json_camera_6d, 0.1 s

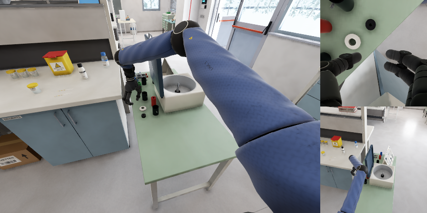R -204 -40 987, 1 80 59, -56 49 -66, 51, tips 0 -39 171, 15 35 164, -15 35 164. Base. Head -11 40. Camera 739, 0 -76 -65
{"arm": {"position": [-0.204, -0.040, 0.987], "rotation": [0.825, 0.332, -0.456, -0.564, 0.493, -0.662], "gripper": 0.051, "thumb": [0.000, -0.039, 0.171], "index": [0.015, 0.035, 0.164], "middle": [-0.015, 0.035, 0.164]}, "base": [0.000, 0.000, 0.000], "head": [-0.192, 0.698]}

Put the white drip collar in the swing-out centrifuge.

{"arm": {"position": [-0.177, -0.039, 1.029], "rotation": [0.844, 0.308, -0.440, -0.536, 0.533, -0.655], "gripper": 0.048, "thumb": [0.000, -0.035, 0.167], "index": [0.015, 0.033, 0.164], "middle": [-0.015, 0.033, 0.164]}, "base": [0.000, 0.000, 0.000], "head": [-0.190, 0.698]}
